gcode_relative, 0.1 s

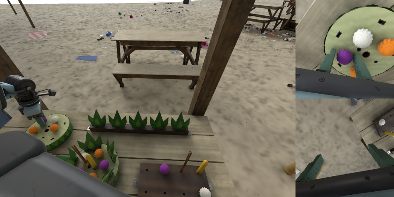R 325 -327 336, 0 0 -100, 0 100 0, 110. L 319 656 65, -8 7 -99, -57 -82 -1, 44. Base. Head 23 42. Camera 155 32 567, 68 29 -67, 39 -92 0

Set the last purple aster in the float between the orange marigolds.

T2 G91 G1 X0.8 Y-1.9 Z10.0
